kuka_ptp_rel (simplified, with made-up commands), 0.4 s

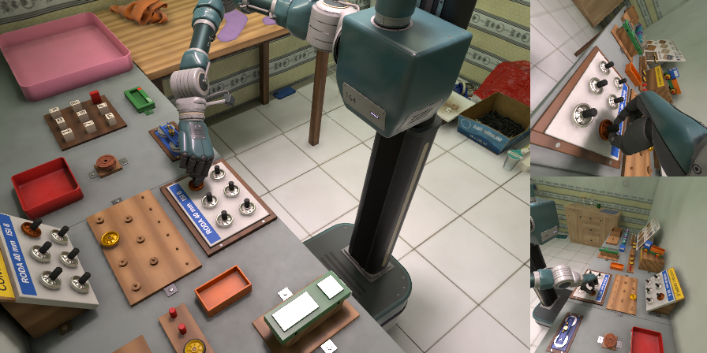R joints 98 74 -118 122 -82 28 127, 449 -161 48, 35 3 -94, 10 99 7, 7, tips 14 30 124, 16 60 125, 7 45 64, -10 43 56, -22 41 51. Torso joints 630. Base. Camera 680 524 765, -37 -59 -71, -84 54 0

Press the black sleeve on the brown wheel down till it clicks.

PTP_REL {A1 2.33, A2 1.05, A3 2.06, A4 1.11, A5 1.64, A6 3.54, A7 0.88}
GRIP(17.5)
SET_thumb({thumb_x 1.0, thumb_y -2.4, thumb_z 0.0})
SET_index({index_x 0.2, index_y 4.4, index_z 0.1})
SET_middle({middle_x 0.1, middle_y -1.9, middle_z 7.0})
SET_ring({ring_x 0.1, ring_y -0.9, ring_z 3.8})
SET_little({little_x 0.4, little_y -2.0, little_z 4.9})
